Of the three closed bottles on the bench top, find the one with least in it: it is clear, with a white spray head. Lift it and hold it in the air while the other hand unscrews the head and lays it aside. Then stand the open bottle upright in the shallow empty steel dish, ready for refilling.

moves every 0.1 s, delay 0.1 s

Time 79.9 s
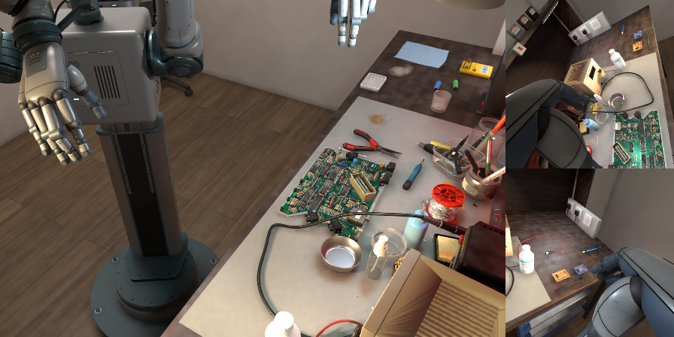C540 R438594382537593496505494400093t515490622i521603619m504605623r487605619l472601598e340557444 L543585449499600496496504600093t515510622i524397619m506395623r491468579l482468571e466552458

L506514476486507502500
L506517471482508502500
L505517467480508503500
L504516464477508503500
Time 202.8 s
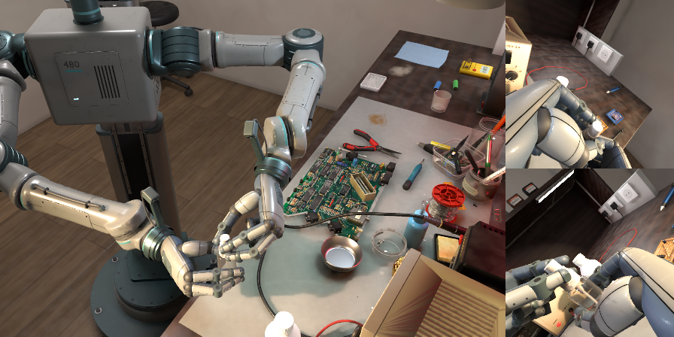C540 R493647360600505505505500400017t515530622i524562623m507563623r491531578l482532570e368643420 L488634359422545456449495586012t515468622i524443622m505437623r492471564l483469556e531612487

Rm500495500
Rm500495500
Rm500495500
Rm500495500
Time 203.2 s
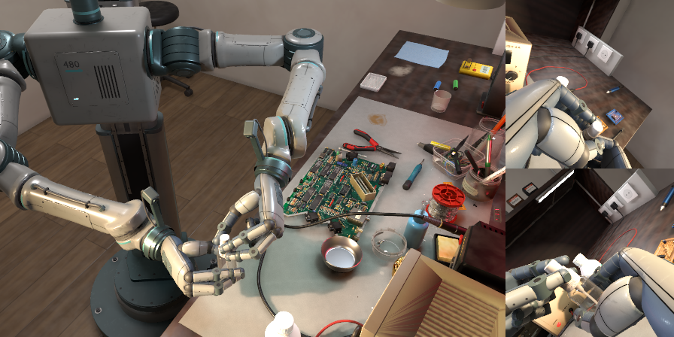C540 R493647360600505505505500400016t515529622i524564623m507556623r491531578l482532570e368643420 L488634359422545456449495586012t515468622i524443622m505437623r492471564l483469556e531612487

Rt500505499i500496499m499498499
Rt501515496i499491498m499495497r500499497l501500498
Rt502524491i498487497m499491494r500499496l501499496
Rt502525490i498488497m499489494r500499496l502499496 L500500500500499500500t500481493i499502500
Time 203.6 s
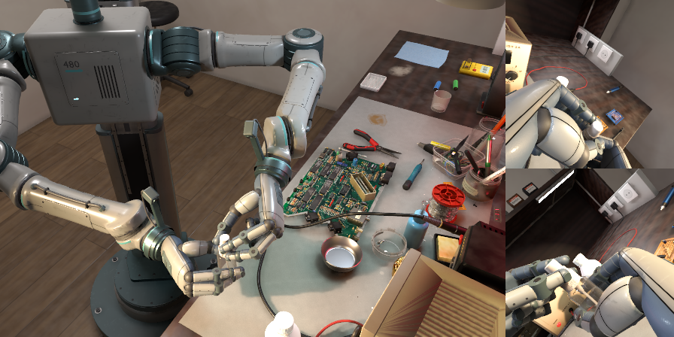C540 R494647360600505505505500400011t515531622i524560622m506554622r491531577l482532569e368643420 L488634359422545456449495586012t515468622i524443622m505437623r492471564l483469556e531612487

Rr500499496l502499496 L500501501500493500500
Ri498488497r500499496l502500496 L500501502500487500500
Rr500499496l501499496 L500500502500484500500
Rr500499496l501499496 L500500501500485500500
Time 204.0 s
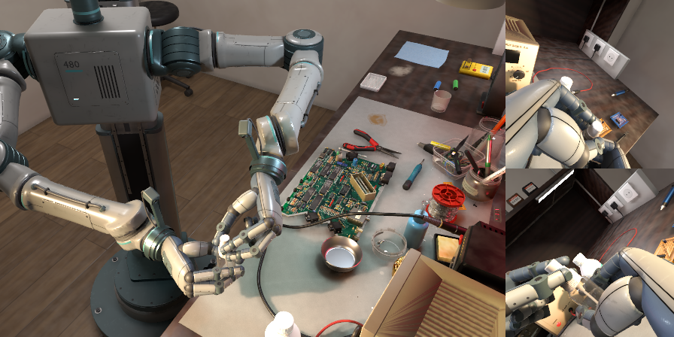C540 R494647360600505505505500400008t515533621i524559622m506552621r492530573l483531564e368643420 L488634360427545449441495581012t515467622i524443622m505437623r492471564l483469556e531613488

Rr500499496l500499496 L500500500500490500500t500479492i499504499m500516493
L501500499t501477490i499505498m500517492
Rt504522491r500499496 Lt502475489i499507498m500518491
Rr500500496l501501499
